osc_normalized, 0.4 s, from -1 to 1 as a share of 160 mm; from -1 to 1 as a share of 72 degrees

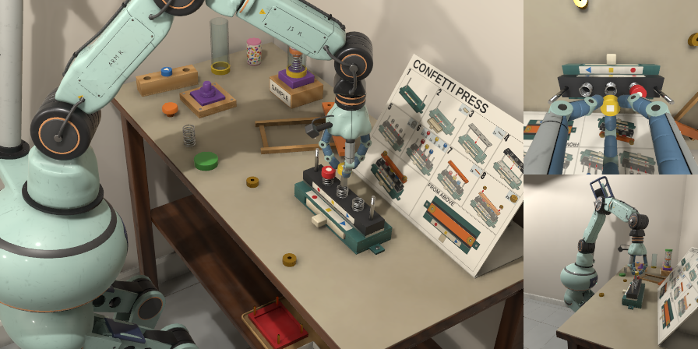R 439 -294 917, 0 0 -100, 49 87 0, 24, tips 0 -21 146, 17 10 146, -17 9 146. Camera -411 -1371 1895, 42 69 -59, 86 -52 0

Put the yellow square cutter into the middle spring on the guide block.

[-0.003, 0.002, -0.053, -0.010, -0.003, 0.000, 0.87, 0.000, 0.000, 0.000, 0.000, 0.000, 0.000, 0.000, 0.000, 0.000]
